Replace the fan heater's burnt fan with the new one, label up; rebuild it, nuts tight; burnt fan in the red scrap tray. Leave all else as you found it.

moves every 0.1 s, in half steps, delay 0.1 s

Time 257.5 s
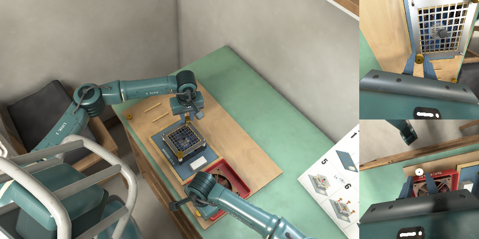C557 R513749323500600500443500582031e572688276 L504740406500600500400500496022e431685389

L500498500500620500500
L500498500502618501500
L500498500502606501500
L500498500502586501510
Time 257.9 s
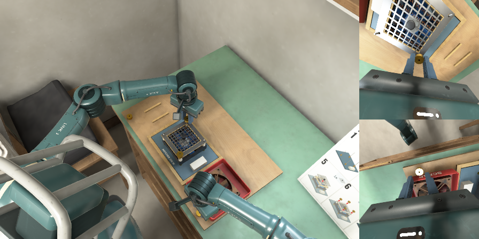C557 R513749323500600500443500582031e572688276 L504740406500600500431500572022e431685389

L500498500500550500507
hold
hold
L500502500500494500500
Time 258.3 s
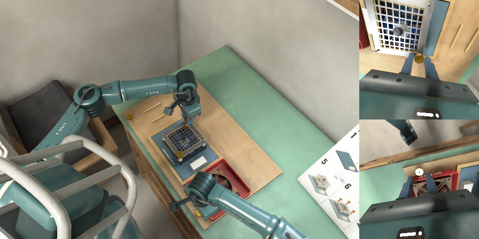C557 R513749323500600500443500582031e572688276 L504740406500600500449500586029e431685389

L500502500500466500500
L500500500500434500500
L500500500500406500500
L500500500500388500500
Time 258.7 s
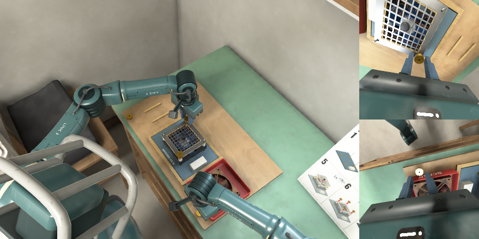C557 R513749323500600500443500582031e572688276 L504740406500600500412500547029e431685389

L500500500500380500500
L500500500498378499500
L500500500498378499500
L500500500498378499500e500490500
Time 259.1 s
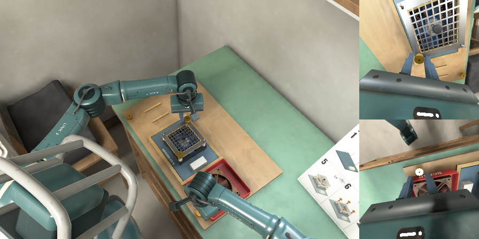C557 R513749323500600500443500582031e572688276 L504740406500600500404500470029e431685389

L500500500500378500500
L500500500500378500500
L501500498498378499500
L500500500498380499500
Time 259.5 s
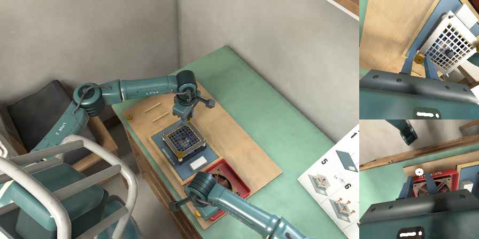C557 R513749323500600500443500582031e572688276 L504740405500600500464500407029e431684389

L499500502500380500500
L499500502500378500500
L500500500500378500500
L500500500500378500500
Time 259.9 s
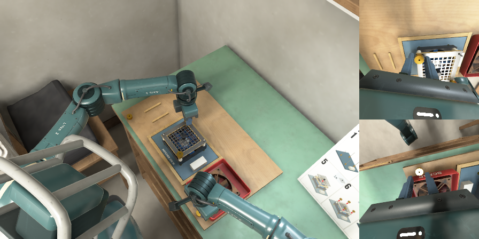C557 R513749323500600500443500582031e572688276 L504740406500600500550500414029e431683389

L500500500498378499500
L500500500498378499500
L500500500500380500500
L501500498500380500500
